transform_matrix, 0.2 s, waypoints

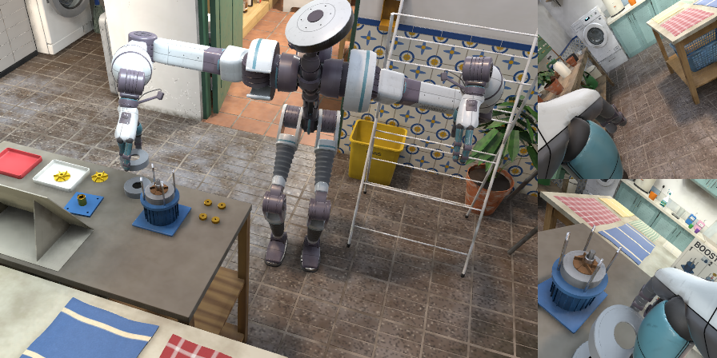R 593 -543 160, 0 0 -100, 100 1 0, 61, tips 21 3 153, 21 112 155, 8 56 78. L 415 527 258, 0 0 -100, -100 0 0, 119, tips 21 14 152, 30 -130 154, 6 -130 154. Base. Camera 1956 128 1253, -77 -11 -63, -17 98 4
right matrix: -0.006 1.000 -0.001 0.593 1.000 0.006 -0.001 -0.543 -0.001 -0.001 -1.000 0.160; gripper: 0.061; thumb: 0.021 0.003 0.153; index: 0.021 0.112 0.155; middle: 0.008 0.056 0.078
left matrix: 0.000 -1.000 0.001 0.415 -1.000 0.000 -0.001 0.527 0.001 -0.001 -1.000 0.258; gripper: 0.119; thumb: 0.021 0.014 0.152; index: 0.030 -0.130 0.154; middle: 0.006 -0.130 0.154
base: 0.000 0.000 0.000

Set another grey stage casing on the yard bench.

right matrix: -0.023 1.000 -0.001 0.585 1.000 0.023 -0.001 -0.551 -0.001 -0.001 -1.000 0.105; gripper: 0.046; thumb: 0.022 0.018 0.154; index: 0.022 0.099 0.156; middle: 0.009 0.056 0.078
left matrix: 0.000 -1.000 0.001 0.416 -1.000 0.000 0.000 0.527 0.000 -0.001 -1.000 0.258
